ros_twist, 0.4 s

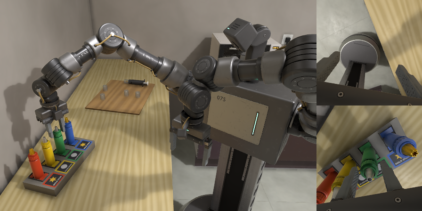R 536 -575 145, 0 0 -100, -100 -2 0, 43. L 384 -45 213, 0 0 -100, 0 -100 0, 110. Base. Camera 938 256 742, -69 -53 -49, -62 79 1

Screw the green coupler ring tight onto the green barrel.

right_twist: {linear: {x: 0.002, y: 0.000, z: 0.000}, angular: {x: 0.00, y: 0.01, z: 2.00}}
right_gripper: {position: 0.043}
left_twist: {linear: {x: 0.000, y: 0.000, z: 0.000}, angular: {x: 0.00, y: 0.00, z: 0.00}}
left_gripper: {position: 0.110}
cmd_vel: {linear: {x: 0.000, y: 0.000}, angular: {z: 0.000}}
